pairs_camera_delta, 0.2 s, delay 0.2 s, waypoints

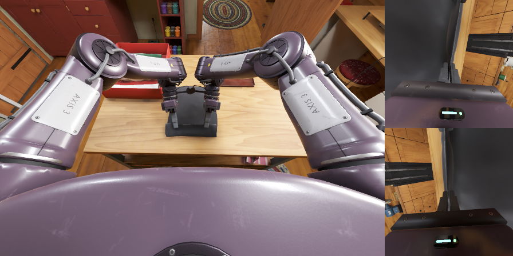R 65 -15 644, -14 95 28, 0 -28 96, 5. L -78 -14 651, 15 95 29, 1 29 -96, 6. Base. Head 0 63. Camera 604, 0 -46 -89

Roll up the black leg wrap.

R: position x=+0 y=+3 z=+12 rotation rx=+0.3 ry=+0.1 rz=+0.0 grip=+1 | L: position x=+0 y=+1 z=+8 rotation rx=-0.1 ry=+0.0 rz=+0.0 grip=-1 | base forward=+0 left=+0 turn_left=+0.0 | head pan=+0.8 tilt=-0.2
